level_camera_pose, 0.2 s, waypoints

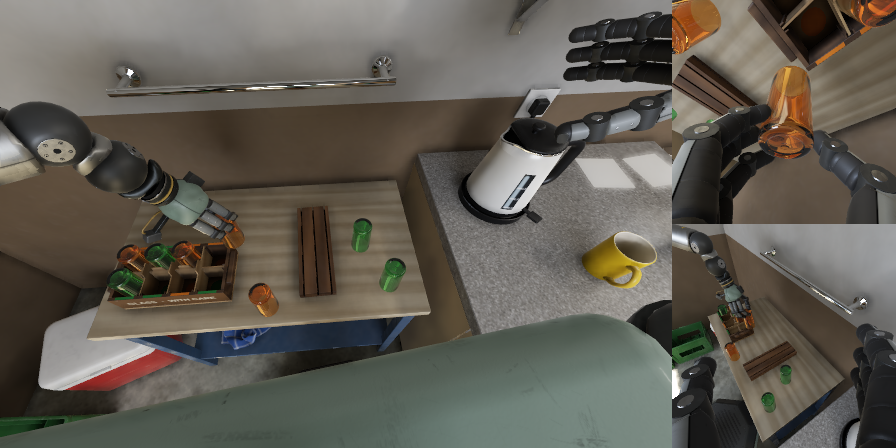R 264 163 285, -79 44 43, 45 -7 89, 126, tips 0 -75 145, 23 74 147, 0 74 147, -23 74 147. L -262 504 350, 27 93 25, -76 5 65, 45, tips 0 34 145, 23 -21 147, 0 -29 146, -23 -15 146. Base. Camera 707, 0 83 55, 100 0 0
R566541321421544543545493589126t500500500i500500500m500500500r500500500 L435626338527593525424505565045t500500500i500500500m500500500r500500500 B500500500

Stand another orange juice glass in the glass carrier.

L424627333527593525424505565030t500478494i500513496m500512497r500510496
